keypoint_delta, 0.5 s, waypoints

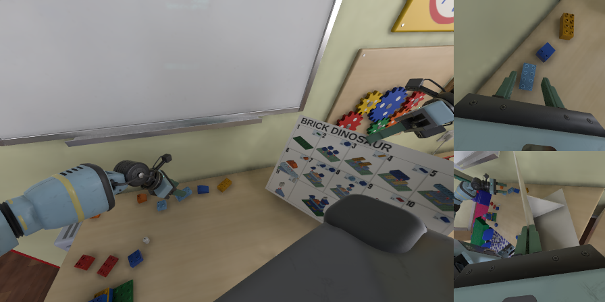R 400 245 340, -72 68 10, 56 49 67, 3. L -191 508 362, 40 85 34, 66 -1 -75, 51. Base. Camera 565, 0 65 76, 100 0 0

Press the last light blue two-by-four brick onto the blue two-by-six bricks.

R501500500501501503496497496 L503533504499500501498500500
